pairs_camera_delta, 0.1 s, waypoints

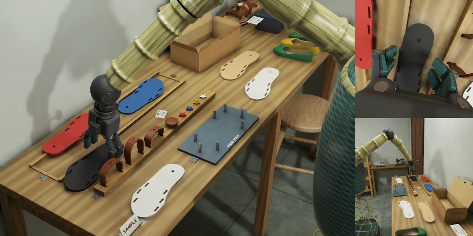R -229 97 1650, -13 76 64, 79 47 -40, 85. Base. Camera 1080, 0 -82 -58

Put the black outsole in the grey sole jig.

position x=-3 y=+9 z=+10 rotation rx=-0.1 ry=-0.1 rz=+0.1 | base forward=+0 left=+0 turn_left=+0.0
